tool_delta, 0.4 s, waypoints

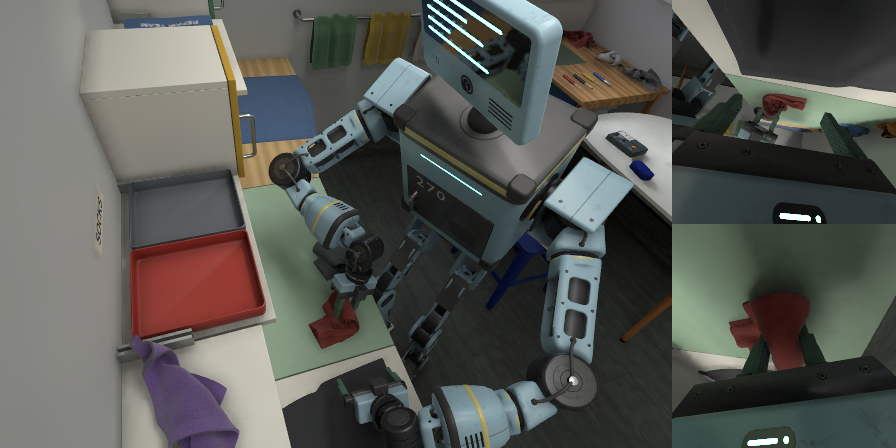R 118 985 544, -17 92 -34, 89 30 36, 38. L 159 933 344, -20 67 72, -96 0 -27, 110. Base. Camera 1012, 7 75 66, 100 -10 0

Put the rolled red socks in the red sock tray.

R500500501500500500481 B500500500
